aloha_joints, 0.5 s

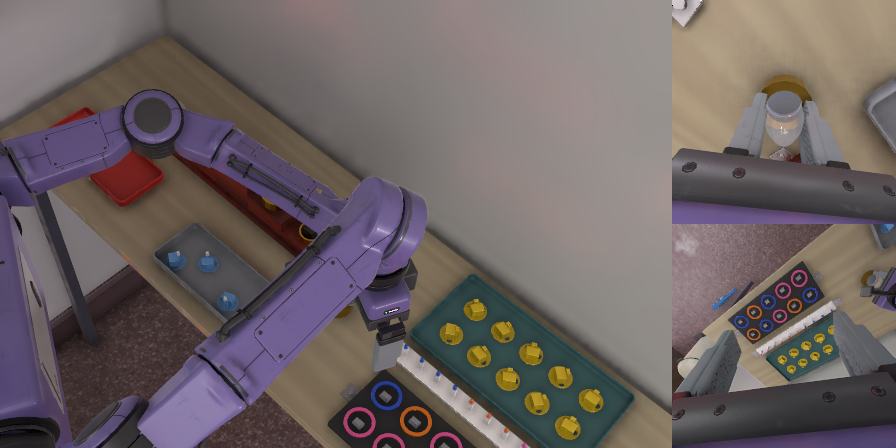R joints 152 22 41 67 10 -126 70, 520 -213 415, 0 0 -100, 0 100 0, 94. L joints 98 11 64 62 -45 -87 136, 602 60 34, 0 0 -100, -91 42 0, 35. Torso joints 735. Base. Camera 260 -685 1323, 24 55 -80, 94 -35 5
[1.714, 0.185, 1.117, 1.075, -0.789, -1.513, 2.379, 0.37, 2.651, 0.382, 0.723, 1.173, 0.170, -2.200, 1.221, 1.00, 0.735, 0.000, 0.000, 0.000]

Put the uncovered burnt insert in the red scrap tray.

[1.732, 0.188, 1.119, 1.081, -0.773, -1.529, 2.385, 0.48, 2.651, 0.383, 0.723, 1.174, 0.169, -2.199, 1.221, 1.00, 0.735, 0.000, 0.000, 0.000]
